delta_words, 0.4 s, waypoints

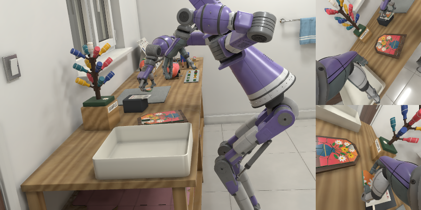R -98 443 1886, 7 99 7, -70 10 -71, 24, tips 17 20 107, 17 73 108, 6 45 63, -10 42 56. L 69 275 1454, 21 94 -25, 86 -30 -41, 96, tips 15 12 123, 21 -106 124, 4 -106 125, -12 -107 122. Base. Camera 560, -3 27 96, 99 11 0

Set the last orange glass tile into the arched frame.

R left 20 down 24 near 148 cw 24 close 15t501511497i502490497m500500500r500500500 L right 0 tipaway 0 B500500500
